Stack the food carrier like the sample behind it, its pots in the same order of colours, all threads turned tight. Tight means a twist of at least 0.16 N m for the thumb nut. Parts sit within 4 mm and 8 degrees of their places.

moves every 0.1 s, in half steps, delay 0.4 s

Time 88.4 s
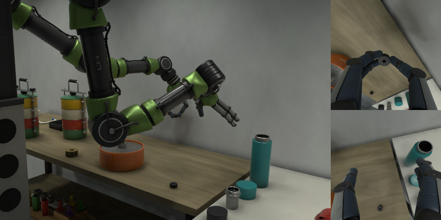C512 R544568552547574548571500430126t500425646i512574647m488574647e459561482 L511586639500600500599500513016t500516645i512485647m488481647e424523587

B501524500
hold
hold
L504498492
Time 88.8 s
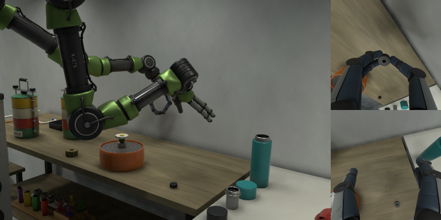C512 R527568565547574547571500430126t500425646i512574647m488574647e440561496 L493586653501600500599500513016t500516645i512485647m488481647e405522601

R502500495
hold
hold
L479490506500498500500 B500500500
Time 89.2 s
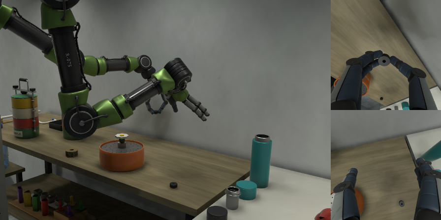C512 R524569567547574548571500430126t500425646i512574647m488574647e435561500 L491586655500600500599500513016t500516645i512485647m488481647e401522605

L466482506500496500500
L443470513500494500500
L420460521500490500500
L398450530500488500500
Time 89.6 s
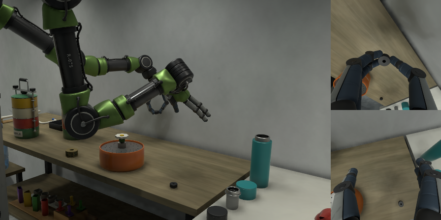C512 R524569567547574548571500430126t500425646i512574647m488574647e436561500 L491586655500600500599500513016t500516645i512485647m488481647e401523605

L385444534500486500500
L378442535500486500500
L378442535498486501500
L380442534498486501500t500490497m500512496
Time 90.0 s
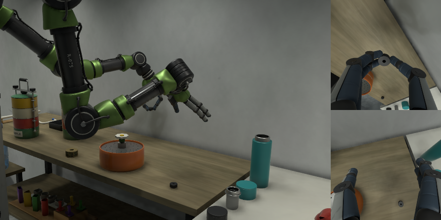C512 R525569567547574548571500430126t500425646i512574647m488574647e436561500 L482581657500600500599500517016t500516645i512485647m488481647e395529603

L380440534498486501500
L380440534501486502500
L378440535501486502500
L379442537501486502500
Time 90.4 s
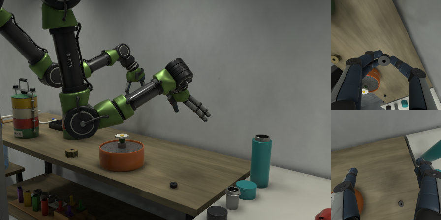C512 R524569567547574548571500430126t500425646i512574647m488574647e436561500 L462572663501600500597499525016t500516645i512485647m488481647e384539603

L379442537498486501500
L381442536498486501500
L381442536498486501500
L380442534499486503500
